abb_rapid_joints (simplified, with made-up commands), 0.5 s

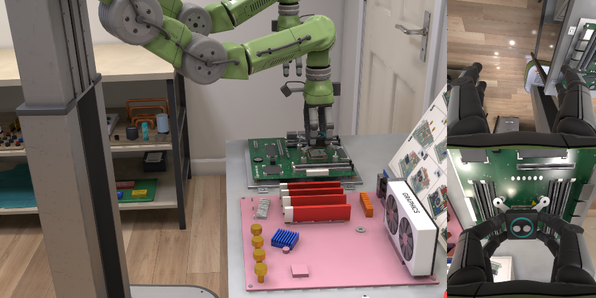R joints -31 12 28 57 138 120 76, 497 52 69, 2 -1 -100, -8 100 -1, 48, tips 18 -31 146, 18 33 146, -18 33 146, -18 -31 146. L joints 24 -16 60 71 65 -153 138, 435 356 168, 0 0 -100, 13 -99 0, 126, tips 18 74 147, 18 -74 147, -18 -74 147, -18 74 147. Torso joints 784. Base. Camera 368 -1186 588, -8 91 -41, 100 7 -4
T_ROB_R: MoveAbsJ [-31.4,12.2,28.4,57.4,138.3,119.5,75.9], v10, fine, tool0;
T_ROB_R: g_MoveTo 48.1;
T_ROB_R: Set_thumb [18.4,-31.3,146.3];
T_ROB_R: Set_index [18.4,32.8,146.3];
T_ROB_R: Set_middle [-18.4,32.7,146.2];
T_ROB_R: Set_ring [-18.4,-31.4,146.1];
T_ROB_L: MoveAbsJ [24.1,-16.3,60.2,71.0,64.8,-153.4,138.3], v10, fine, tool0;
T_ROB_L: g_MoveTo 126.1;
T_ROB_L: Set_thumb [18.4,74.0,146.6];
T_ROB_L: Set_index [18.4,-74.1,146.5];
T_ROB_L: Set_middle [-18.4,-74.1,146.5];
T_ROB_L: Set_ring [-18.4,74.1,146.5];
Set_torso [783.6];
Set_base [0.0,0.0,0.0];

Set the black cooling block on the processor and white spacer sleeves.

T_ROB_R: MoveAbsJ [-30.7,14.0,25.3,55.6,141.5,115.7,78.0], v40, fine, tool0;
T_ROB_R: g_MoveTo 33.1;
T_ROB_R: Set_thumb [18.4,-14.0,141.6];
T_ROB_R: Set_index [18.4,6.7,138.6];
T_ROB_R: Set_middle [-18.4,6.6,138.6];
T_ROB_R: Set_ring [-18.4,-7.1,139.4];
T_ROB_L: MoveAbsJ [24.1,-16.4,60.2,71.0,64.8,-153.4,138.3], v10, fine, tool0;
Set_base [0.0,0.1,0.0];
